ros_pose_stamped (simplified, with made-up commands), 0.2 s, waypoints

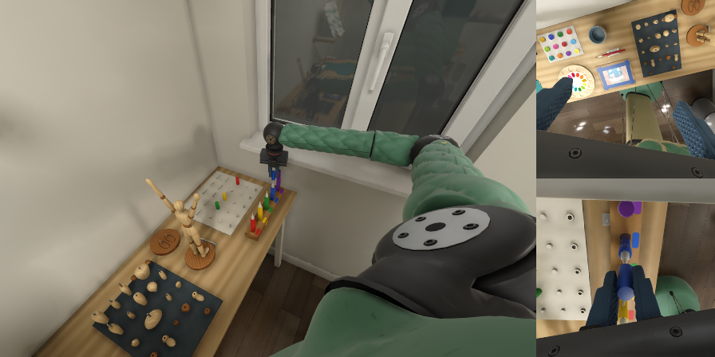R 695 -506 978, 0 0 -100, -74 -68 0, 16. L 562 308 1551, 0 0 -100, 0 -100 0, 110. Base. Head -37 43. Camera 128 -51 1651, 58 -43 -69, -60 -80 0
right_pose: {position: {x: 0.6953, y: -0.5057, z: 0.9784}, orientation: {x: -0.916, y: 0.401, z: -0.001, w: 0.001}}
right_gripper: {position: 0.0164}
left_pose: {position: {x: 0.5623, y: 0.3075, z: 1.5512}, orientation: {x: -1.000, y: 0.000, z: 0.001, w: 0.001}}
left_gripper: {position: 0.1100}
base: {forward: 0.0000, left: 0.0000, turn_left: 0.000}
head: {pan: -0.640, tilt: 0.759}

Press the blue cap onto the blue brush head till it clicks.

right_pose: {position: {x: 0.6953, y: -0.5052, z: 0.9785}, orientation: {x: -0.916, y: 0.401, z: -0.001, w: 0.001}}
right_gripper: {position: 0.0000}
left_pose: {position: {x: 0.5625, y: 0.3077, z: 1.5511}, orientation: {x: -1.000, y: 0.000, z: 0.001, w: 0.001}}
